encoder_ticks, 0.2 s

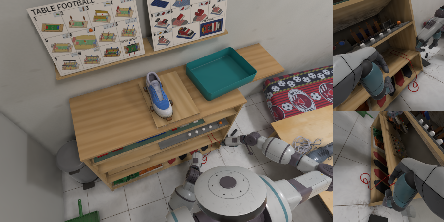R joints 28 72 -9 112 86 -34 -56, 625 -424 291, 22 -7 -97, 49 87 5, 10, tips 24 35 133, 26 76 135, 9 54 93. L joints 48 13 -46 132 -6 -72 30, 571 -130 381, 16 -25 -95, -90 37 -25, 4, tips 24 -41 133, 27 -76 135, 9 -54 93. Torso joints 24. Base. Camera 176 271 1826, 51 -20 -84, -37 -93 0
2365,2862,1950,3320,3026,1665,1413,10,24,35,133,26,76,135,9,54,93,2590,2193,1529,3551,1982,1224,2385,4,24,-41,133,27,-76,135,9,-54,93,24,0,0,2048

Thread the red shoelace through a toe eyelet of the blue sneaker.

2393,2841,1939,3295,3091,1629,1282,7,24,38,134,26,76,135,8,55,94,2590,2193,1529,3551,1982,1224,2385,4,24,-41,133,27,-76,135,9,-54,93,24,0,0,2048
